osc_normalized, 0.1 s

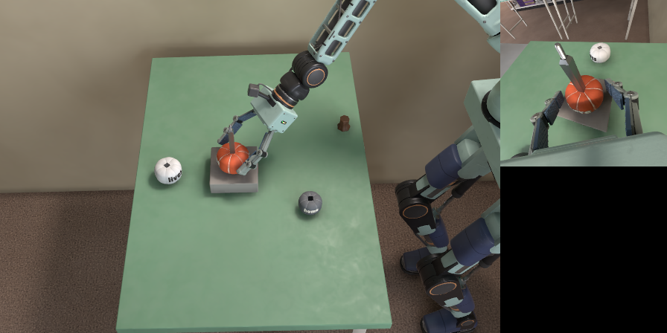R 684 -40 881, 68 28 -67, 38 -93 0, 95. Camera 687 868 2030, -3 -60 -80, -100 9 -3

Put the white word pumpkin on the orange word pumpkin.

[0.060, 0.012, 0.116, 0.046, 0.046, -0.093, -0.37]
